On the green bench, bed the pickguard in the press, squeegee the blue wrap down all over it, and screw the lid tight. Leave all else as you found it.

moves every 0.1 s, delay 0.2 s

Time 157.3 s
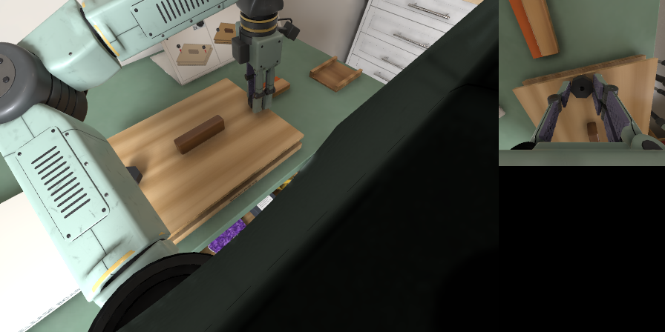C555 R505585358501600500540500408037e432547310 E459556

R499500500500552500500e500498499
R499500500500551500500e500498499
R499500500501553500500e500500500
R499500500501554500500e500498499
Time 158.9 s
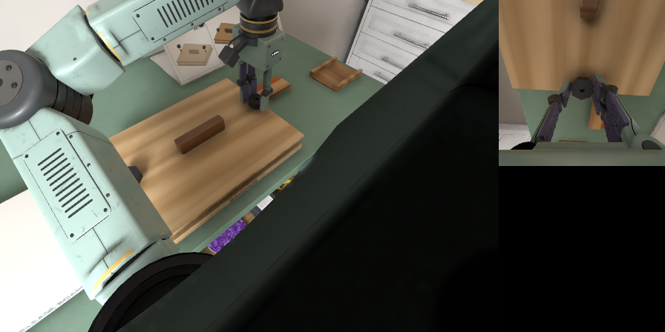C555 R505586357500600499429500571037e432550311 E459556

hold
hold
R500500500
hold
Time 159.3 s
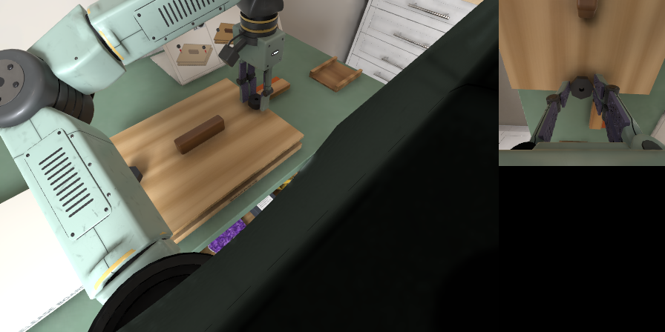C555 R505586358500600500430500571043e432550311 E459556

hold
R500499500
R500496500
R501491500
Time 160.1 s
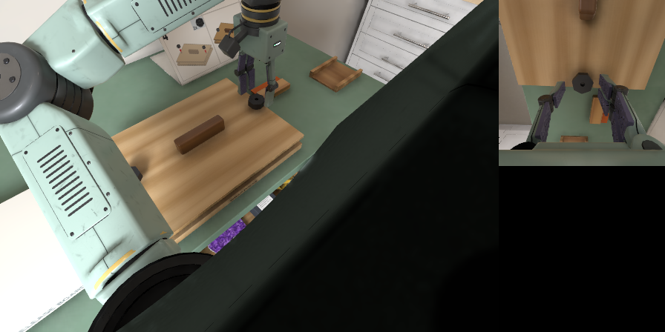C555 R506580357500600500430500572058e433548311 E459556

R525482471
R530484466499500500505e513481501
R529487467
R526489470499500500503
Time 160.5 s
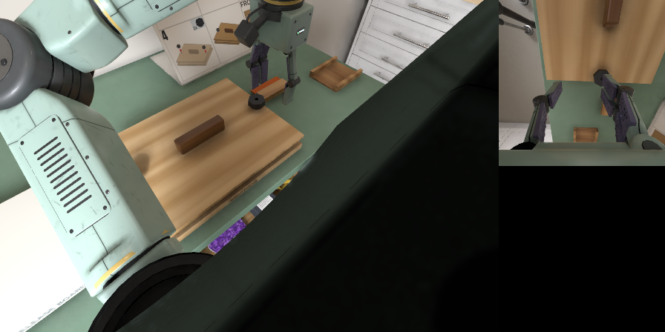C555 R514571347500600500430500572069e436542312 E459556

R519492479
R512494487
R506498494500500499500
R502500498
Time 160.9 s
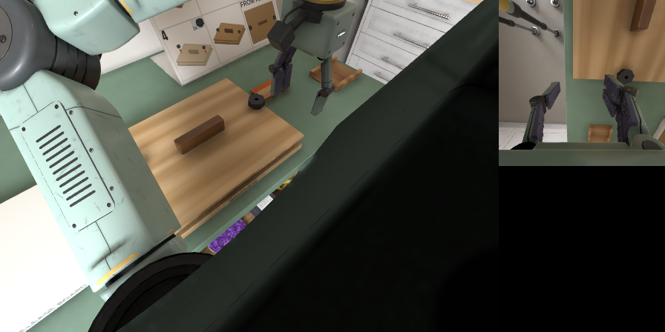C555 R524567336499600500430500571074e442535312 E459556

hold
hold
hold
hold
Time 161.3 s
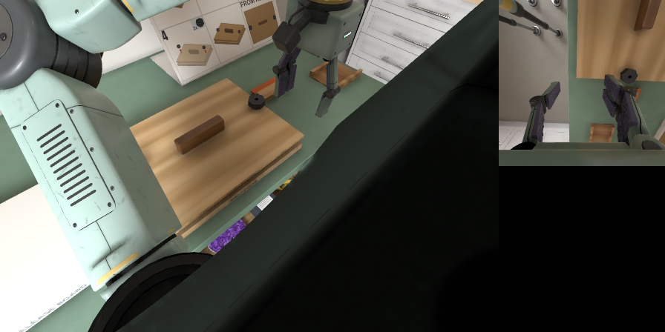C555 R525567335500600500430500572074e442535313 E459556

hold
hold
hold
hold
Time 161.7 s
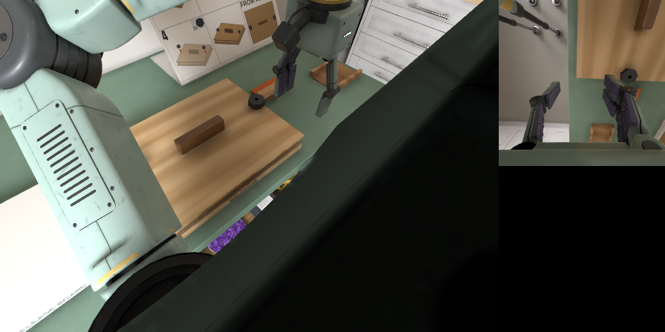C555 R525567335500600500430500572074e442535313 E459556

hold
hold
hold
hold
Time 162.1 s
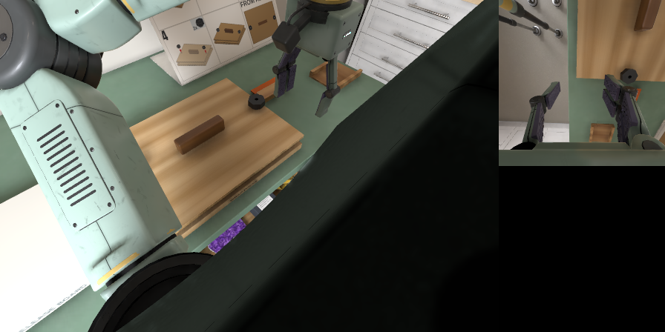C555 R525567335500600500430500572074e442535313 E459556

done
